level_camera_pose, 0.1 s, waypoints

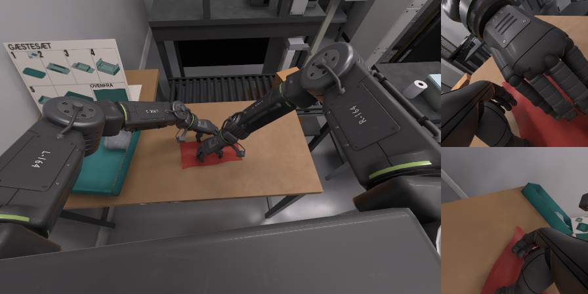R -37 647 317, -2 100 0, -99 -2 -17, 56, tips 12 5 104, 17 74 105, 3 74 105, -11 74 102, -22 74 92. L -52 647 402, 2 100 0, -99 2 -17, 56, tips 13 -5 105, 17 -73 105, 3 -74 105, -11 -74 102, -22 -73 92. Base. Head -7 60. Camera 1472, 0 87 49, 100 0 0
R491662329498600500401498483056t500500500i500500500m500500500r500500500l500500500 L487662351502600500401502483056t500500500i500500500m500500500r500500500l500500500 B500500500 E500500

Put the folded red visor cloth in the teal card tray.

R491662329496600500401496483056t500501500l500502500 L487662351503600501401503483056 E499500
